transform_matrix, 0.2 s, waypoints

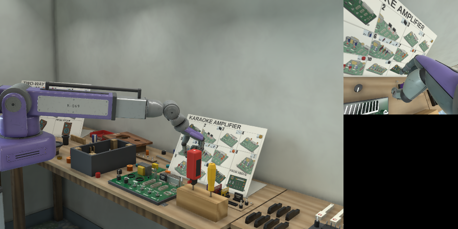R 616 -390 149, 1 1 -100, 86 -52 1, 23, tips 15 18 122, 15 76 123, 7 36 87, -8 31 78, -18 32 70. Base. Camera -592 -1382 646, 72 67 -21, 69 -73 3
matrix: 0.515 0.857 0.014 0.616 0.857 -0.515 0.010 -0.390 0.016 0.007 -1.000 0.149; gripper: 0.023; thumb: 0.015 0.018 0.122; index: 0.015 0.076 0.123; middle: 0.007 0.036 0.087; ring: -0.008 0.031 0.078; little: -0.018 0.032 0.070
base: 0.000 0.000 0.000

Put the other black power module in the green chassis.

matrix: 0.713 0.701 0.014 0.619 0.701 -0.713 -0.006 -0.451 0.006 0.014 -1.000 0.149; little: -0.018 0.033 0.071
